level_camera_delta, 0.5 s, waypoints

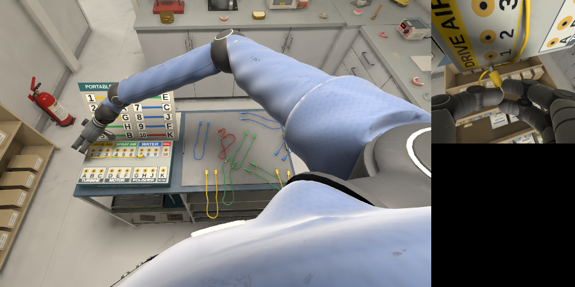R -601 788 469, -71 67 -22, -2 -33 -94, 0, tips 0 -11 159, 15 7 161, -15 4 160. Base. Head -25 58. Camera 900, 0 85 52, 100 0 0

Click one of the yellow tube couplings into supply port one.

R501504498t500506496i500494497m500494497 B500500500 E505499
